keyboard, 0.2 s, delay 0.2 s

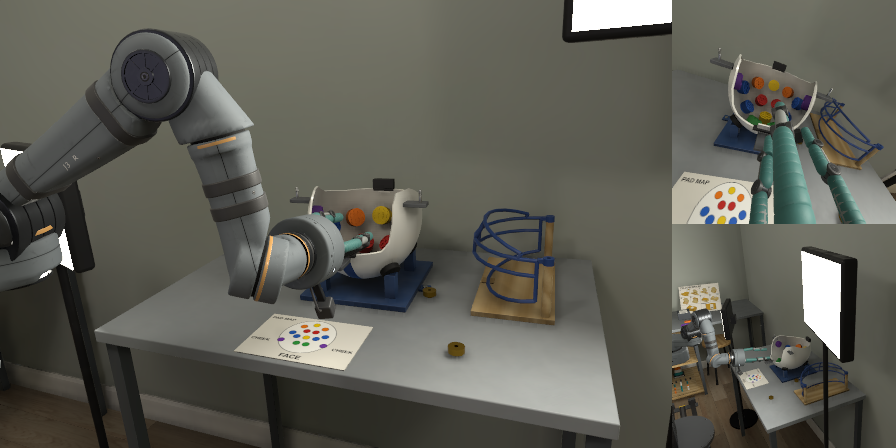R 0 271 827, 36 19 91, 51 -86 -2, 56. Base. Camera 437, -2 29 96, 100 7 0

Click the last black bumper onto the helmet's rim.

> a3 r3 w9 i6 e1 j5 x6
